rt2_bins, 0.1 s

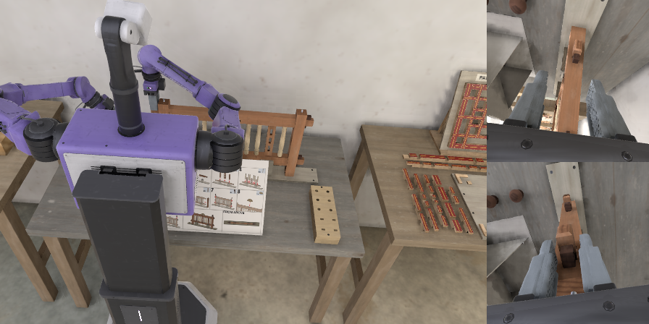R 519 48 339, 0 -1 -100, 100 -2 0, 28. L 495 188 250, -1 -64 -77, 100 -2 0, 45. Base. Camera -744 -264 1276, 72 -3 -69, 2 -100 7

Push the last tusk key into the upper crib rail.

0 128 128 128 128 128 128 180 133 136 119 139 122 118 67 128 128 128
